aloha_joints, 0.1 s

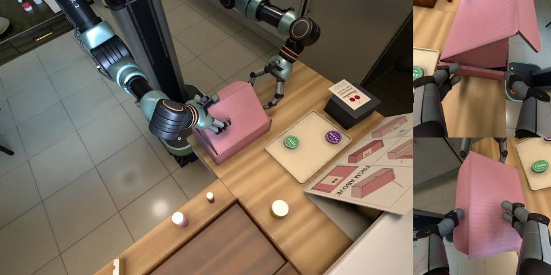R joints 26 -4 74 42 -108 22, 507 -51 159, -20 68 -71, 95 -4 -31, 69, tips 0 -43 146, 12 42 146, -12 45 146. L joints 18 5 76 47 -95 7, 513 121 98, -2 -67 -74, -100 -6 8, 78, tips 0 48 146, 12 -47 147, -12 -47 146. Torso joints 726. Base. Camera 858 -267 731, -45 21 -87, 58 80 -11
[0.319, 0.094, 1.319, 0.829, -1.655, 0.123, 0.62, 0.000, 0.048, 0.146, 0.012, -0.047, 0.147, -0.012, -0.047, 0.146, 0.451, -0.064, 1.297, 0.738, -1.887, 0.379, 0.55, 0.000, -0.043, 0.146, 0.012, 0.042, 0.146, -0.012, 0.045, 0.146, 0.726, 0.000, 0.000, 0.000]

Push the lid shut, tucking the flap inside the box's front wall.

[0.303, 0.079, 1.313, 0.815, -1.632, 0.117, 0.62, 0.000, 0.048, 0.146, 0.012, -0.048, 0.147, -0.012, -0.047, 0.147, 0.428, -0.067, 1.328, 0.726, -1.874, 0.362, 0.53, 0.000, -0.043, 0.146, 0.012, 0.042, 0.146, -0.012, 0.043, 0.146, 0.726, 0.000, 0.000, 0.000]
